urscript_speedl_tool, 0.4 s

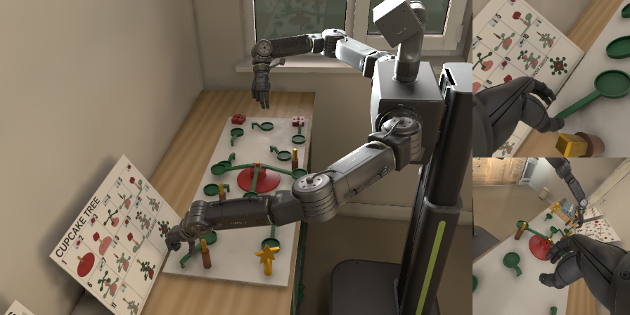R 54 777 1460, 7 100 -5, -20 -4 -98, 27, tips 13 19 105, 20 59 105, 5 59 105, -9 34 56, -18 33 50. L -225 921 872, 0 100 0, 86 0 -51, 36, tips 12 -15 105, 20 -63 105, 5 -64 105, -8 -34 55, -18 -33 50. Base. Camera 991, -4 57 82, 100 8 0

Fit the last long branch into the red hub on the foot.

speedl(in_tool([0.000, 0.000, 0.000, 0.00, 0.00, 0.00]), a=5) # right
rq_move(169) # right
set_thumb([0.000, 0.000, 0.000]) # right
set_index([0.000, 0.000, 0.000]) # right
set_middle([0.000, 0.000, 0.000]) # right
set_ring([0.000, 0.000, 0.000]) # right
set_little([0.000, 0.000, 0.000]) # right
speedl(in_tool([0.000, 0.001, -0.001, 0.00, 0.00, 0.00]), a=5) # left
rq_move(141) # left
set_thumb([0.000, 0.000, 0.000]) # left
set_index([0.000, 0.000, 0.000]) # left
set_middle([0.000, 0.000, 0.000]) # left
set_ring([0.000, 0.000, 0.000]) # left
set_little([0.000, 0.000, 0.000]) # left
set_base([0.000, 0.000, 0.000])
